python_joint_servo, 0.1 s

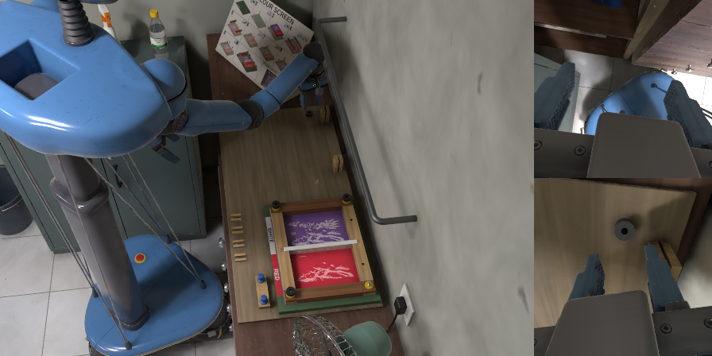R joints 6 48 60 0 -108 -67, 685 -280 88, 0 0 -100, 88 -48 0, 44. L joints -48 -32 137 -2 -70 2, 274 13 -1, 40 -40 -82, -71 -70 -1, 94. Torso joints 699. Base. Camera -625 -1112 1547, 50 39 -77, 62 -79 0
right.servo_j([0.107, 0.838, 1.049, 0.000, -1.883, -1.175])
right.gripper.move(0.044)
left.servo_j([-0.831, -0.565, 2.396, -0.031, -1.228, 0.041])
left.gripper.move(0.094)
torso.move(0.699)
base.move(0.000, 0.000, 0.000)

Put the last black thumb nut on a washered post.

right.servo_j([0.100, 0.849, 0.970, 0.005, -1.813, -1.179])
left.servo_j([-0.835, -0.564, 2.396, -0.033, -1.229, 0.044])
